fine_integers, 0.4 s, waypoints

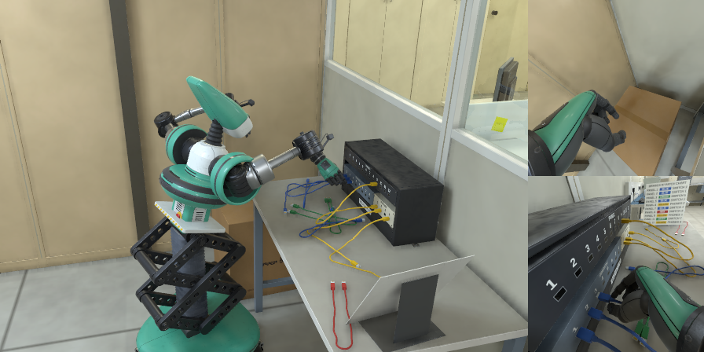R 653 -191 859, 61 -22 -76, -34 -94 0, 2, tips 15 34 125, 16 59 126, 7 43 74, -10 40 66, -22 39 60. L 490 345 962, 14 -17 -98, -76 -65 0, 14, tips 15 -27 124, 15 -68 126, 6 -43 74, -10 -40 66, -21 -39 59. Base. Camera -757 -1633 1776, 51 75 -41, 83 -56 0
65304,-19112,85851,27966,-4958,10248,209,1456,3389,12459,1589,5877,12592,659,4318,7377,-954,4019,6572,-2150,3929,5957,48999,34503,96168,27501,-12737,3052,1377,1505,-2659,12403,1513,-6761,12561,646,-4312,7427,-1006,-3990,6582,-2147,-3853,5941,0,0,0

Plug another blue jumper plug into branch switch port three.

65315,-19108,85832,27966,-4954,10251,0,1502,4127,12463,1582,5852,12573,654,4325,7339,-956,3990,6520,-2141,3941,5926,48990,34506,96162,27502,-12736,3050,1386,1515,-2639,12406,1496,-6788,12553,640,-4323,7449,-1009,-3993,6554,-2121,-3853,5941,-10,-3,-2
